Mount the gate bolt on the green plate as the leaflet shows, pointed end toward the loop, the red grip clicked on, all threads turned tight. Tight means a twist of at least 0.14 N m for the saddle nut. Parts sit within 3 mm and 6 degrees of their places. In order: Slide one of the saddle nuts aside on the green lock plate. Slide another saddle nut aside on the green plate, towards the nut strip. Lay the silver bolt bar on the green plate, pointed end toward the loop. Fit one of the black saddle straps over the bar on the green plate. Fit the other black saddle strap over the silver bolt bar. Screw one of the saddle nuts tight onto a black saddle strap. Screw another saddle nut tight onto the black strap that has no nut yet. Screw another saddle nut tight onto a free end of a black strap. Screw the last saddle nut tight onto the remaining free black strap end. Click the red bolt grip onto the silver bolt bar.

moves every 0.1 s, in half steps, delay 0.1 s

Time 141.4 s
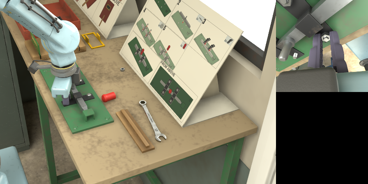C536 R455681484500600500488500401012e418573438

R505500496501608502500
R503500497501606502500
R502500495501606502500
R502500495501604502500
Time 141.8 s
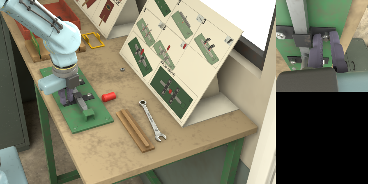C536 R456681484500600500420500440012e417574440

R500500496501600502500
R500500496500586500500e483504512
R498500496500556500500
R499500498500522500500
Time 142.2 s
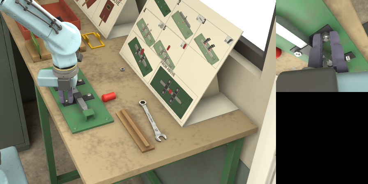C536 R456681483500600500400500505012e414574441

hold
hold
R502500499501498502510
R504500500501494502505
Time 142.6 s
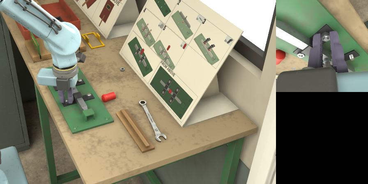C536 R456681483500600500400500510012e413574442

R503494503500464500500
R500490504499430498500
R498490505499408498500
R497494508500398500500
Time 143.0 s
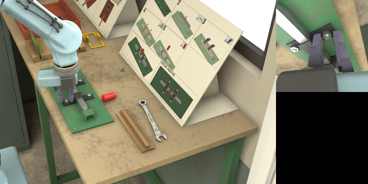C536 R456680483500600500404500474017e414574440

R494498507500396500500
R493500505500392500500
R493500503499392498500
R493500503499392498500
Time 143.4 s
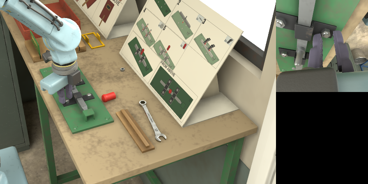C536 R455680484500600500452500412017e417573438

R492500501500394500500
R493500499500394500500
R493500499499392498500
R492500497499396498500
